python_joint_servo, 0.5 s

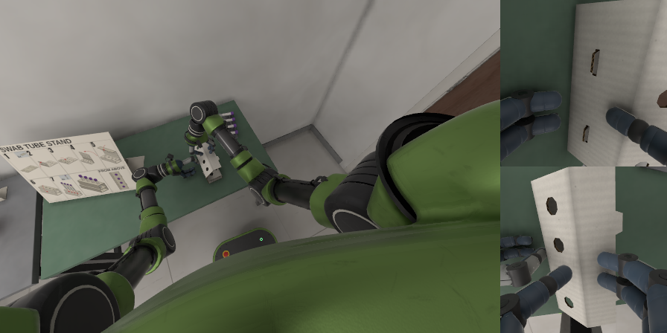R joints -21 25 88 34 -100 116, 565 17 135, 0 -8 -100, 9 -99 8, 25, tips 0 -20 144, 12 22 145, -12 21 146. L joints 10 16 60 91 -95 76, 559 83 36, 7 -78 -62, 6 -61 79, 39, tips 0 29 129, 12 -28 131, -12 -28 131. Torso joints 646. Base. Camera 92 -21 832, 42 -16 -89, -36 -93 0
right.servo_j([-0.364, 0.436, 1.541, 0.601, -1.754, 2.026])
right.gripper.move(0.025)
right.move_thumb(0.000, -0.020, 0.144)
right.move_index(0.012, 0.022, 0.145)
right.move_middle(-0.012, 0.021, 0.146)
left.servo_j([0.174, 0.285, 1.041, 1.582, -1.658, 1.328])
left.gripper.move(0.039)
left.move_thumb(0.000, 0.029, 0.129)
left.move_index(0.012, -0.028, 0.131)
left.move_middle(-0.012, -0.028, 0.131)
torso.move(0.646)
base.move(0.000, 0.000, 0.000)

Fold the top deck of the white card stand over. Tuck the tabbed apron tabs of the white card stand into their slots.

right.servo_j([-0.360, 0.426, 1.520, 0.599, -1.730, 2.006])
right.gripper.move(0.033)
right.move_thumb(0.000, -0.025, 0.145)
right.move_index(0.012, 0.025, 0.146)
right.move_middle(-0.012, 0.023, 0.146)
left.servo_j([0.173, 0.288, 1.026, 1.588, -1.661, 1.318])
left.gripper.move(0.041)
left.move_thumb(0.000, 0.029, 0.130)
left.move_index(0.012, -0.029, 0.131)
